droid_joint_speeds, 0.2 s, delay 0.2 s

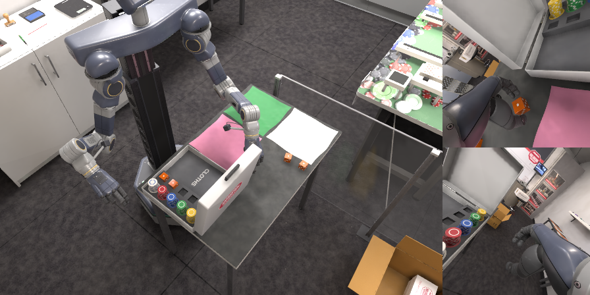R joints 85 25 -36 114 56 -92 -34, 404 -403 182, 25 5 -97, 95 17 26, 45, tips 15 16 125, 24 77 126, 7 77 126, -10 40 66, -21 39 59. L joints 37 25 -50 91 29 -71 -16, 524 134 33, 0 0 -100, -85 52 0, 46, tips 15 -17 125, 24 -77 126, 6 -78 125, -10 -40 66, -21 -39 60. Torso joints 596. Base. Camera 1118 -474 1284, -48 37 -80, 63 78 -2

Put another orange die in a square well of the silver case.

[0.00, 0.00, 0.00, 0.00, 0.00, 0.00, 0.00, 0.52, 0.000, 0.000, 0.000, 0.000, 0.000, 0.000, 0.000, 0.000, 0.000, 0.000, 0.000, 0.000, 0.000, 0.000, 0.000, 0.00, 0.00, 0.00, 0.00, 0.00, 0.00, 0.00, 0.63, 0.000, -0.030, 0.000, 0.000, 0.030, 0.000, 0.000, 0.027, 0.003, 0.000, 0.000, 0.000, 0.000, 0.000, 0.000, 0.000, 0.000, 0.000, 0.00]
